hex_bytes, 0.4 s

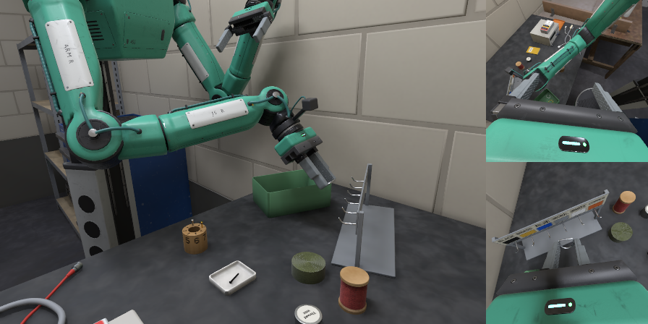R 169 251 628, 53 73 -43, -62 0 -78, 30. L -10 -52 847, -39 61 -69, -80 14 58, 110. Camera 371, -1 31 95, 100 4 0

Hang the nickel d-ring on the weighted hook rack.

83C83083783F8477D8C918047FD806800800800000
